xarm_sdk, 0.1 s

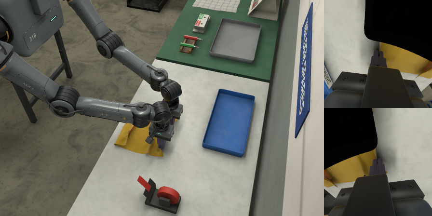R 589 -66 869, 1 0 -100, 100 -1 1, 2. L 587 59 869, 1 0 -100, -100 0 -1, 2. Base. Camera 877 -824 1976, -24 64 -73, 94 35 -1
right.set_servo_cartesian([589.3, -65.7, 869.0, 179.4, -0.1, 89.7])
right.set_gripper_position(17)
left.set_servo_cartesian([587.5, 58.7, 869.0, -179.5, 0.0, -90.2])
left.set_gripper_position(16)
base.move(0.0, 0.0, 0.0)

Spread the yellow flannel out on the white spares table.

right.set_servo_cartesian([564.5, -65.9, 894.2, 177.3, 0.0, 89.7])
right.set_gripper_position(4)
left.set_servo_cartesian([563.1, 59.0, 894.7, -177.3, 0.0, -90.2])
left.set_gripper_position(1)
base.move(-0.1, 0.0, 0.0)
